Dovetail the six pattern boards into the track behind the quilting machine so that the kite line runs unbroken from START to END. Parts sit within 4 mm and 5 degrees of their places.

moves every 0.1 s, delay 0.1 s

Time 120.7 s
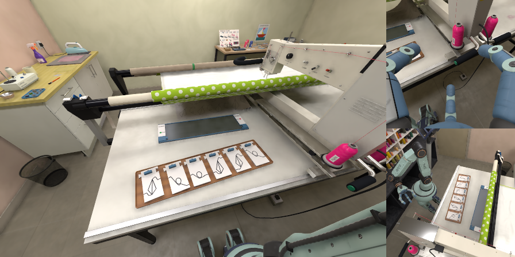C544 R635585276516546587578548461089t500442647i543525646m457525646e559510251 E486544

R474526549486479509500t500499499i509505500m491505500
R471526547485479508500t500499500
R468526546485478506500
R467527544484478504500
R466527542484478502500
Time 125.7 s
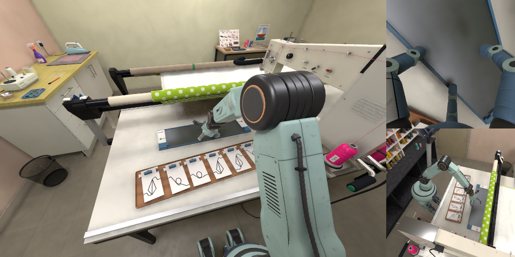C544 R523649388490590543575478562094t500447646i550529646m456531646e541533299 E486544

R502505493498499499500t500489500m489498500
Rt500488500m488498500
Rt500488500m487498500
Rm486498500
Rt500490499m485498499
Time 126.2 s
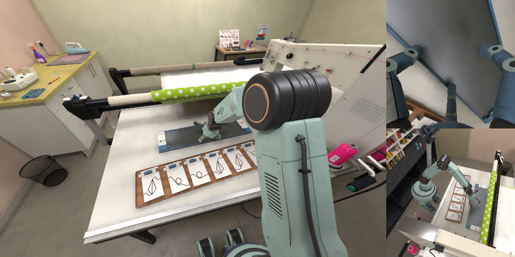C544 R523649386491590542575478563096t500443647i550529646m455529647e541532299 E486544

Rm485499499
Rm484499499
R500506496
Rt500494500m484500499
Rt500495500m483500499
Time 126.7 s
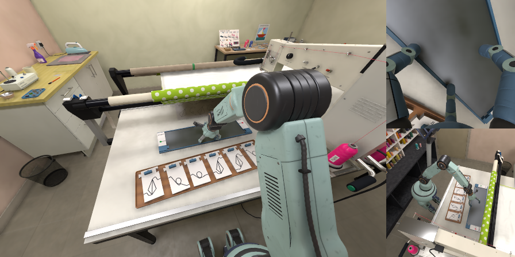C544 R523649386491590542574478563100t500439646i550529646m453528647e541532299 E486544

Rt500496500
R500503500t500511500i490495500m505494500
R499498505t500513500i489494500m508494500
R498490508t500514500i489494500m509494500
R498479506t500508500i490494500m511496500
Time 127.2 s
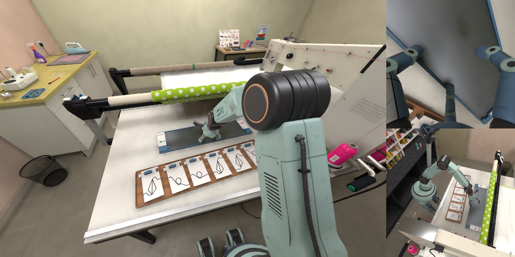C544 R523648387491591541574479564084t500449647i542525646m456524647e541532299 E486544

R502478499499504502500t500507500i490494500m511495500
R507487493495512504500t500511500i490494500m511494500
R511496489491519506500t500512500i490494500m511494500
R514499487489525507500t500512500i490494500m511494500
R516498484488530507500t500512500i496497500m505497500
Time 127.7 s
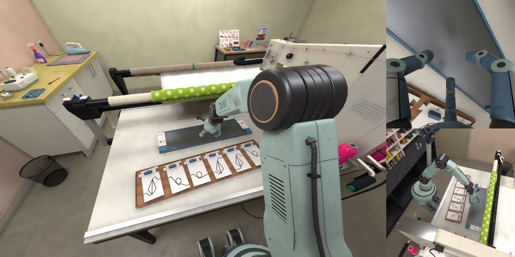C544 R526641385492594535587490548052t500464647i528516647m471516647e543529295 E486544

R519498482486535506500t500506500i496497500m505497500
R521498479485539505500t500505500i497498500
R522498478485542504500t500510496i486492495m515491494
R524498477485545502500t500502500i498499500m501499500
R524498477485545499500m498501500
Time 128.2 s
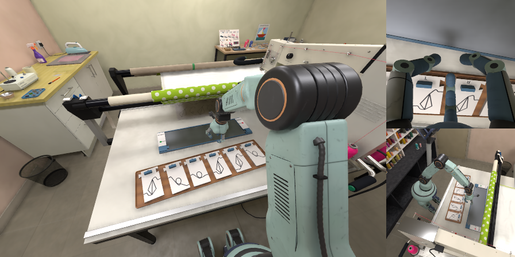C544 R538640373499599512598504478026t500477645i518510645m483510645e546529295 E486544

R522498478485544497500
R521498480487541495500i503502501
R520499482489537493500
R518499483491532492500
R516500485492525493500
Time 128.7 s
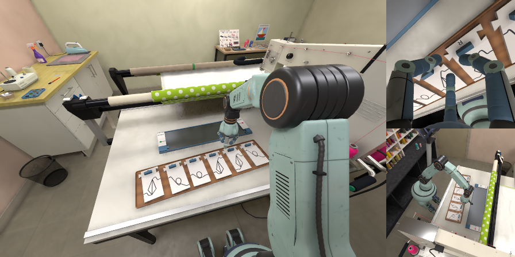C544 R549639361505599486554486417035t500475647i522512647m478513646e548530297 E486544

R517501487494519495500
R515502491497512496500
hold
hold
hold
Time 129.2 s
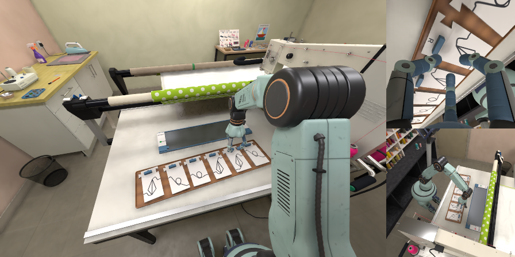C544 R556639356508597478531477408035t500475647i522512647m478513646e550531298 E486544

R502505505499500500500
R503511509499501500500
R502515510
R501516507
R500516504
